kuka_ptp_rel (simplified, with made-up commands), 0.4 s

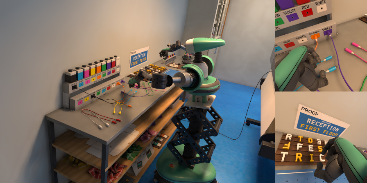R joints 48 84 -12 127 64 -83 65, 491 -339 226, 24 11 -96, 89 -42 17, 12, tips 17 28 107, 17 66 108, 6 43 75, -10 41 66, -22 39 60. L joints 121 71 -118 124 65 -42 75, 508 164 65, 1 -41 -91, -100 -3 1, 13, tips 17 -28 106, 18 -67 108, 6 -44 74, -9 -40 66, -21 -39 60. Torso joints 205. Base. Camera -280 1702 756, 41 -83 -39, -88 -47 9

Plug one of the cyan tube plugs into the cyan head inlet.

R: PTP_REL {A1 -0.17, A2 0.11, A3 0.02, A4 -0.08, A5 0.03, A6 0.21, A7 -0.02}
L: PTP_REL {A1 -3.36, A2 -1.29, A3 -0.29, A4 -0.07, A5 -6.48, A6 0.99, A7 6.35}
